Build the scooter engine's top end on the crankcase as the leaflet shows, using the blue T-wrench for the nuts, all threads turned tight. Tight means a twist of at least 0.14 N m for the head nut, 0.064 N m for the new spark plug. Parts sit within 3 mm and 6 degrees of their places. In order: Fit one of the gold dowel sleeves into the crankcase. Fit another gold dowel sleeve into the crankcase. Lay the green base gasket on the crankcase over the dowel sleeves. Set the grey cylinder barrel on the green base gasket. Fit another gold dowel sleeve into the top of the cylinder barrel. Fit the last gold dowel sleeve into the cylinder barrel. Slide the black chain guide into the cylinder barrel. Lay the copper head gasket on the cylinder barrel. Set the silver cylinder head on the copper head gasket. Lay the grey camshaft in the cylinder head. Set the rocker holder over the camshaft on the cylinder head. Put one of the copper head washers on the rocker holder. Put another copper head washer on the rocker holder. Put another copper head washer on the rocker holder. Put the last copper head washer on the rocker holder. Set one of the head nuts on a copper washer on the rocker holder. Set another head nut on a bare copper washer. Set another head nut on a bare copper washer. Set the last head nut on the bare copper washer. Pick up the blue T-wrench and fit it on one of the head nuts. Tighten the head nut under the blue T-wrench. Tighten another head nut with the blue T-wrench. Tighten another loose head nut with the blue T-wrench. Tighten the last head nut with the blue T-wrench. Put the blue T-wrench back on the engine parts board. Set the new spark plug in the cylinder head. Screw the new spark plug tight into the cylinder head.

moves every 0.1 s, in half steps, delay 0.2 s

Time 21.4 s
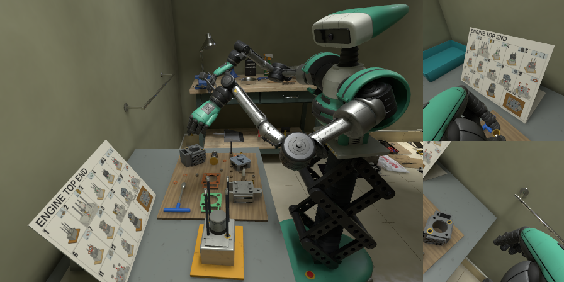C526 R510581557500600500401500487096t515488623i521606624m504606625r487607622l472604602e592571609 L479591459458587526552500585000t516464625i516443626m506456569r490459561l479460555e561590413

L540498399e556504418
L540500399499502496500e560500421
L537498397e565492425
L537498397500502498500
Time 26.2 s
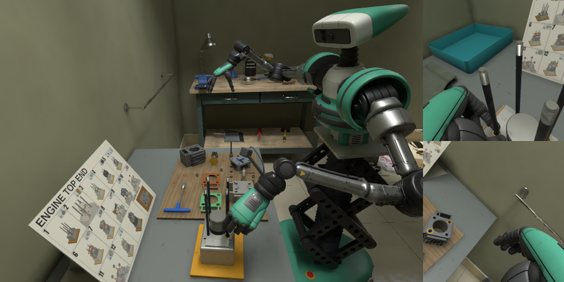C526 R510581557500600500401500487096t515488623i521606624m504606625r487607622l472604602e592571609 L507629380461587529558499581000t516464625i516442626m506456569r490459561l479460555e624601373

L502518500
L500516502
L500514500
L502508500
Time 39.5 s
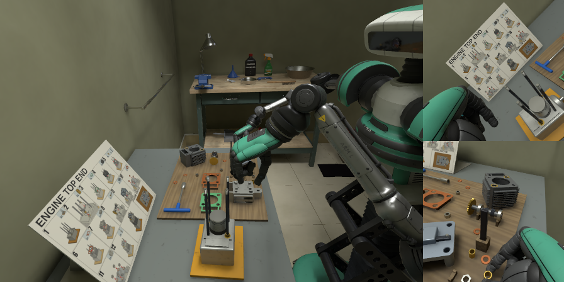C526 R534651530500586449400500501001t515533625i516556626m506544568r490541561l479540555e634574551 L519580368500600500598500479012t515472624i515435625m507456574r491460566l479461559e590586318

R500480500
R500492500
Rt502507498
hold
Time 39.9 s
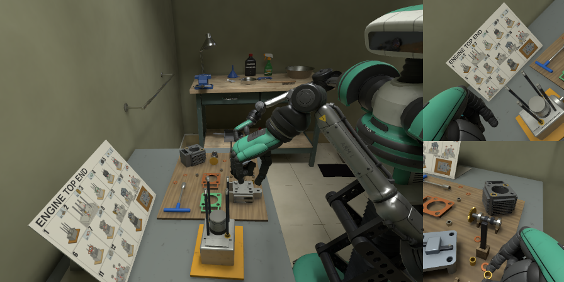C526 R534646530500586449400501501001t515533625i516556626m506544568r490541561l479540555e635571552 L519580368500600500598500479012t515472624i515435625m507456574r491460566l479461559e590586318

R500496500
R502480500
R500460498
R498436488
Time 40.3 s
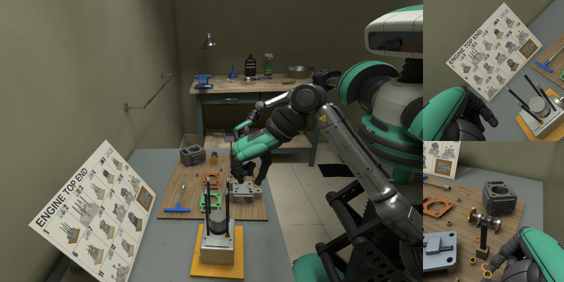C526 R534644530500586449400501501001t516533625i516556626m506544568r490541561l479540555e635570552 L519580368500600500598500479012t515472624i515435625m507456574r491460566l479461559e590586318

R493422473500498500500
R486430446
R477448421500496498500
R472462408500496498500
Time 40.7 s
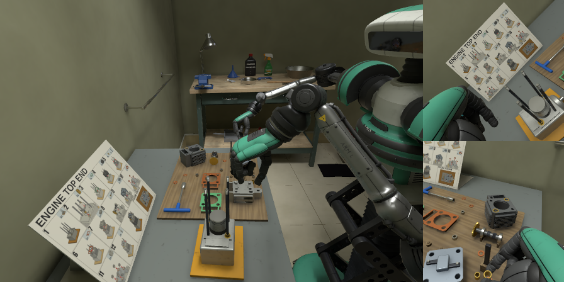C526 R532630524500586450400500500001t516533625i516556626m506544568r490541561l479540555e637564553 L519580368500600500598500479012t515472624i515435625m507456574r491460566l479461559e590586318

R470464404500496498500
R470464404
R472464404498496500500
R472466404498496500500e448538483
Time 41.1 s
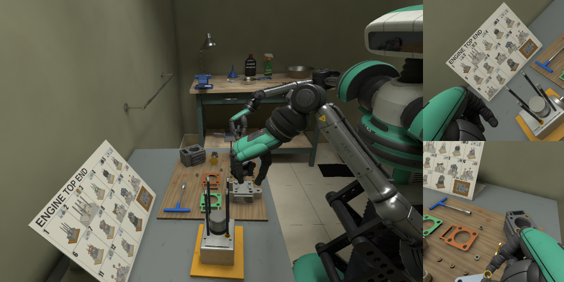C526 R526622503503587450400502497001t516533625i516556626m506544568r490541561l479540555e631572551 L519580368500600500598500479012t515472624i515435625m507456574r491460566l479461559e590586318

R472466404500496500500e441534479
R472466404500496500500
R472466406500496498500
R472466406500496498500
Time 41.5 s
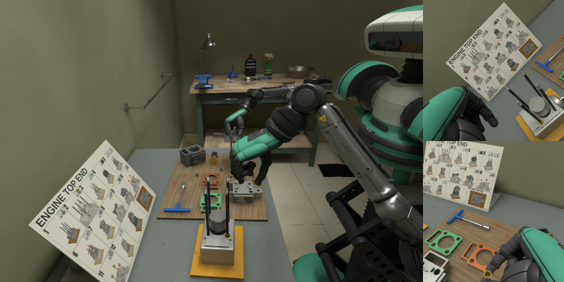C526 R520615482505586450400502494001t516533625i516556626m506544568r490541561l479540555e618580546 L519580368500600500598500479012t515472624i515435625m507456574r491460566l479461559e590586318

R472464404
R472466404500496500500
R472466404500496500500
R472466406500496500500
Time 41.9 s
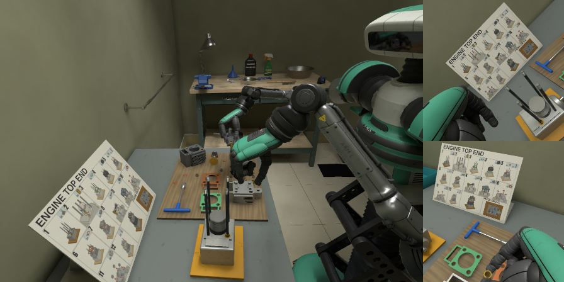C526 R514607462507586450400503491001t516533625i516556626m506544568r490541561l479540555e603586537 L519580368500600500598500479012t515472624i515435625m507456574r491460566l479461559e590586318

R472464406
R472464406500498498500e433486435
R472464404500496498500e436480433
R472466404500496500500
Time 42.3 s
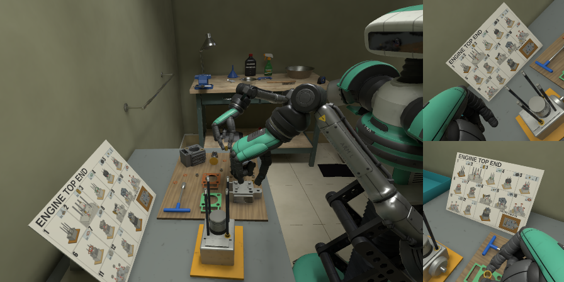C526 R508600441509586450401504489001t516533625i516556626m506544568r490541561l479540555e587586523 L519580368500600500598500479012t515472624i515435625m507456574r491460566l479461559e590586318

R472466406500498500500
R470464406500498500500
R472464406498496500500
R472466408
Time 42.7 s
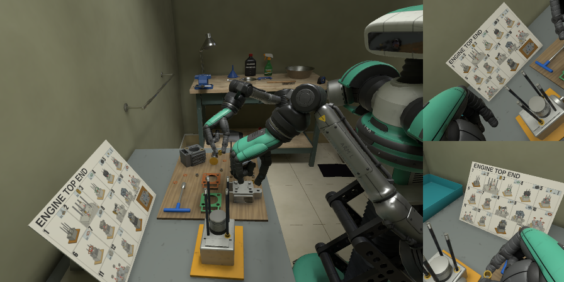C526 R502592420512586451401505486001t516533625i516556626m506544568r490541561l479540555e575581506 L519580368500600500598500479012t515472624i515435625m507456574r491460566l479461559e590586318

R474468415500498500500
R479474433500498500500
R487482454
R494492477
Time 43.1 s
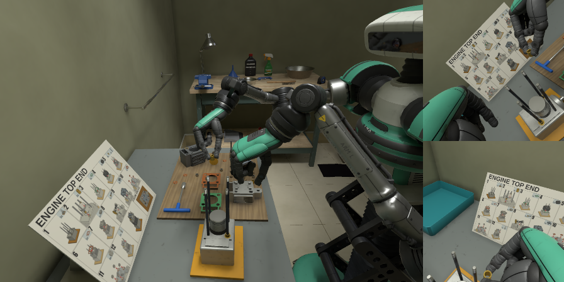C526 R496586402514586451402506483001t516533625i516556626m506544568r490541561l479540555e569574488 L518580368500600500598500479012t515472624i515435625m507456574r491460566l479461559e590586318

hold
hold
hold
hold
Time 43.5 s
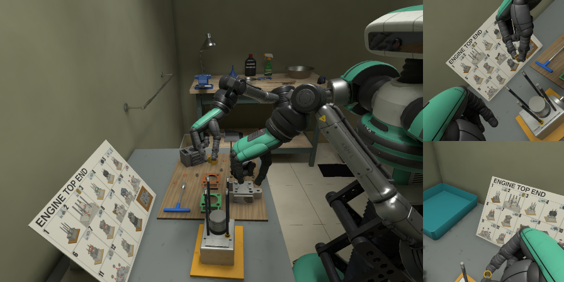C526 R496585399513586451402506484001t516533625i516556626m506544568r490541561l479540555e569572485 L519580368500600500598500479012t515472624i515435625m507456574r491460566l479461559e590586318

B500496503
R500498500 B500490506
B500490505
hold
